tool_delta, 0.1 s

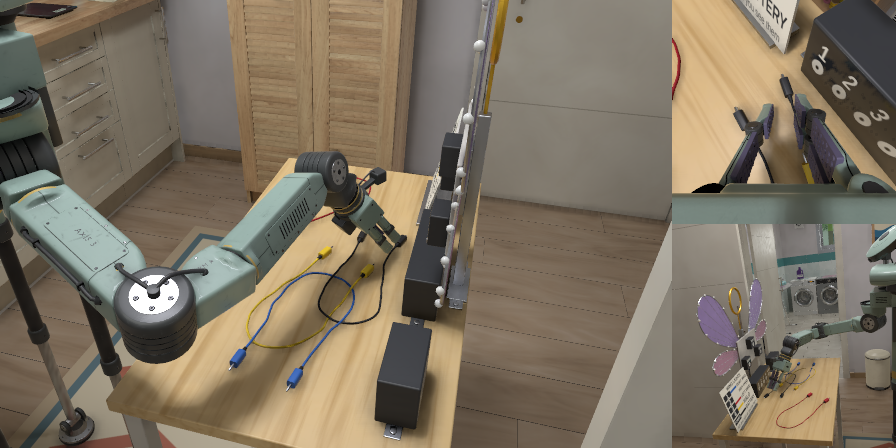R 96 637 917, 48 79 38, 63 0 -78, 26. Base. Camera 675, 0 55 83, 100 -1 0

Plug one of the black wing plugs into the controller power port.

R504501500502500497500
